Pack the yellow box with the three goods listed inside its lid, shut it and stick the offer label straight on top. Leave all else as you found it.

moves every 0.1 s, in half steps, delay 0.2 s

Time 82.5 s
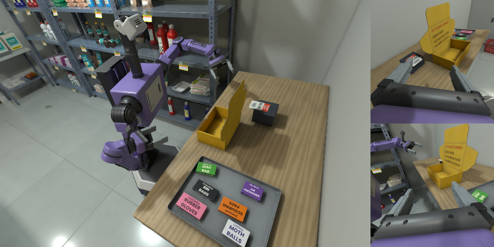C542 R462644395578519559561491422094e418707403 L548634493523529407407535488094e481624608

hold
R500496500 L500496500
R500490500e500490500 L500490500e500490500
R500478500e500478500 L500478500e500478500
R500466500e497464504 L500464500e500464500
R500454500e500454500 L500452500e500454500
R500442500e505446493 L500442500e500446500
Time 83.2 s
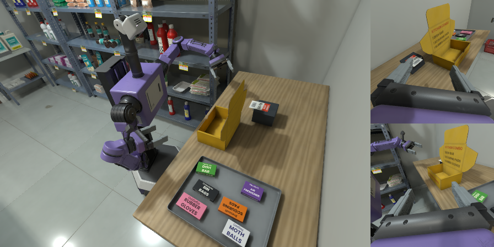C542 R462642395578519559561491422094e418705403 L548633493523529407407535488094e481622608

R500438500e508444489 L500438500e500444500
R500440500e505444493 L500442500e500446500
R500442500e504446496 L500442500e500446500
R500448500e500448500 L500448500e500448500
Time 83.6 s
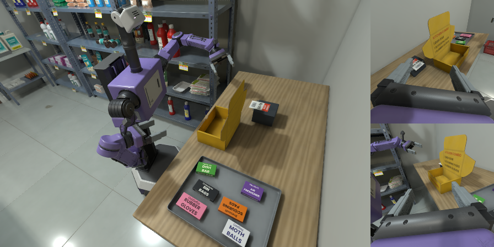C542 R462633395578519559561491422094e419697402 L548624493523529407407535488094e481614607

R500448500e500448500 L500448500e500448500
R500448500e500448500 L500448500e500448500
R500448500e501448502 L500448500e500448500
R500448500e500448500 L500446500e500448500
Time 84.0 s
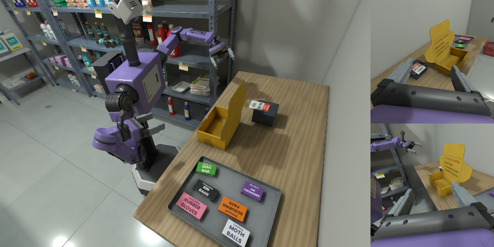C542 R462625395578519559561491422094e419688401 L548615493523529407407535488094e481605607

R500450500e499450503 L498450501e500448500
R500448500e500448500 L498448501e500448500
R498450501e499448503 L500450500e500448500
R498448501e499448503 L500450500e500448500
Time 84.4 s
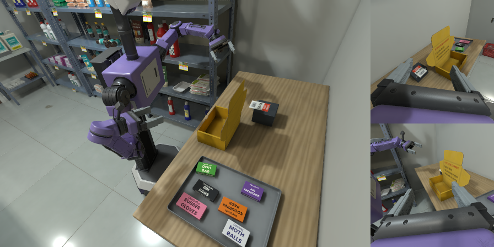C542 R462616395578519559561491422094e419679401 L548606493523529407407535488094e481596607

R500446500e500446500 L500448500e500448500
R500448500e498446501 L500448500e500448500
R500448500e498448501 L500446500e500448500
R500448500e500448500 L500446500e500448500
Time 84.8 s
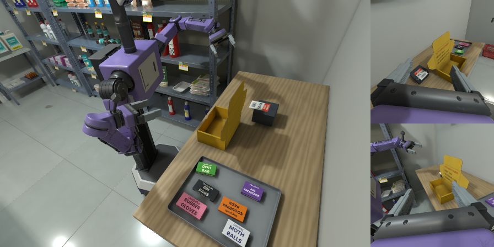C542 R462606395578519559561491422094e419670402 L548596493523529407407535488094e481587607

R500448500e500448500 L500448500e500448500
R500448500e500448500 L500448500e500448500
R500454500e496450506 L500454500e500450500
R500462500e489454514 L500462500e500454500
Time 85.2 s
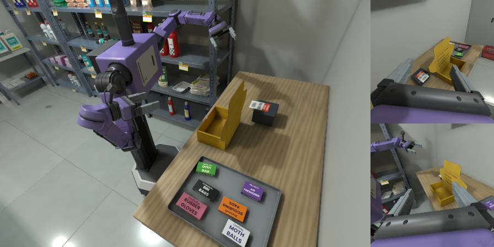C542 R462597395578519559561491422094e419661402 L548587493523529407407535488094e481578607

R500476500e491468513 L500476500e500468500
hold
R500496500
hold
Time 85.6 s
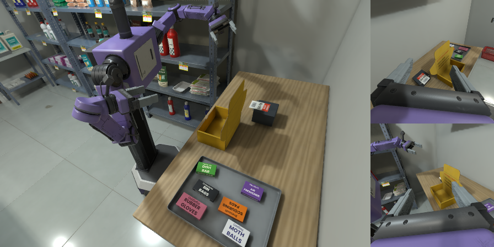C542 R462590395578519559561491422094e418653403 L548580493523529407407535488094e481570608

hold
hold
hold
hold
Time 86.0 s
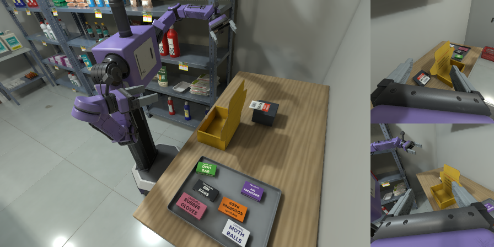C542 R462590395578519559561491422094e418652403 L548580493523529407407535488094e481569608

R499496498501500497500
R500492496502500495500
R500484491504500489500
R499474485505500484500
R497464481508500476500e555492503
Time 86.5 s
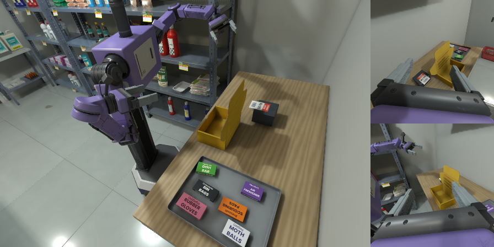C542 R462589395579517559561490422094e418652403 L548580493523529407407535488094e481569608

R495456478510500470500e572488504
R494450474513500464500e585482509
R492444471513498460500e594476509
R488440468515496454500e603466509
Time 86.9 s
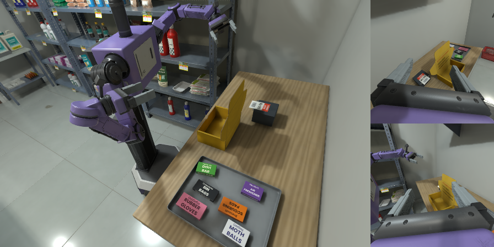C542 R462583391580503560560485421094e426651404 L548580493523529407407535488094e481569608

R486436467516492447500e611454511
R483432466519490444500e617442515
R479430468519486439500e620428516
R476430470518482437500e619414518
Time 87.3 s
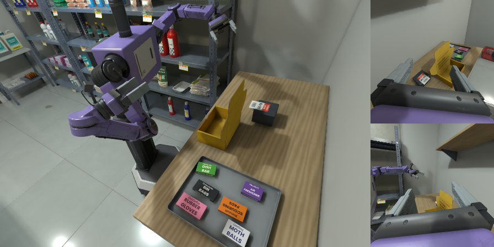C542 R460573386575476561556476421094e443646405 L548580493523529407407535488094e481569608

R474430471516478434500e616398522
R472432471515476432500e609384526
R470434468517472431500e598374526
R465442453520470434500e585366518
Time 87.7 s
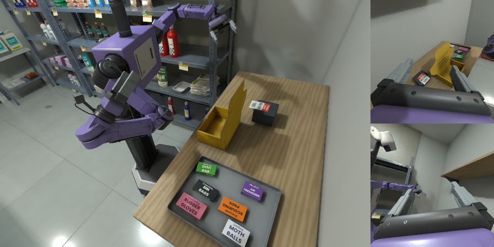C542 R456561380553444564554464424094e463632408 L548580493523529407407535488094e481569608

R455456424527468437500e567360500
R447474395534464438500
R442494377536458437500
R446510370535452435500
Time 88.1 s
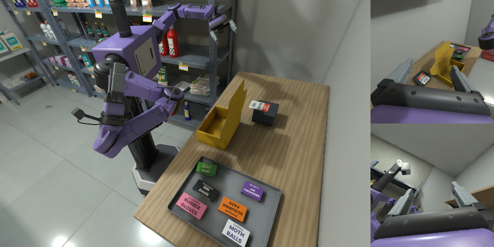C542 R449551371515422561550453428094e478610411 L548580493523529407407535488094e481570608

R455526375531450433500
R466538383526448431500
R480546394519446427500
R494548404515448427500e470376468
